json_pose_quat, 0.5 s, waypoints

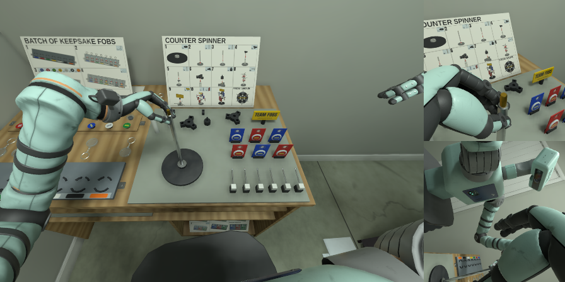R 312 -411 351, 14 59 -80, -56 71 43, 81, tips 13 -10 103, 18 89 104, 3 90 105. L 419 33 258, -20 -67 -71, -96 28 0, 4, tips 12 -31 104, 21 -47 106, 6 -48 105. Base. Head -10 48. Camera 109 -16 552, 60 -12 -79, -18 -98 1
{"right": {"position": [0.312, -0.411, 0.351], "rotation": [0.154, -0.258, 0.913, 0.277], "gripper": 0.081, "thumb": [0.013, -0.010, 0.103], "index": [0.018, 0.089, 0.104], "middle": [0.003, 0.090, 0.105]}, "left": {"position": [0.419, 0.033, 0.258], "rotation": [0.306, 0.554, -0.740, 0.226], "gripper": 0.004, "thumb": [0.012, -0.031, 0.104], "index": [0.021, -0.047, 0.106], "middle": [0.006, -0.048, 0.105]}, "base": [0.000, 0.000, 0.000], "head": [-0.181, 0.837]}

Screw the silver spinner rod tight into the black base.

{"right": {"position": [0.313, -0.411, 0.351]}, "left": {"position": [0.421, 0.032, 0.258], "rotation": [0.345, 0.403, -0.831, 0.166], "gripper": 0.000, "thumb": [0.019, -0.068, 0.082], "index": [0.015, -0.027, 0.096], "middle": [0.004, -0.029, 0.093]}}
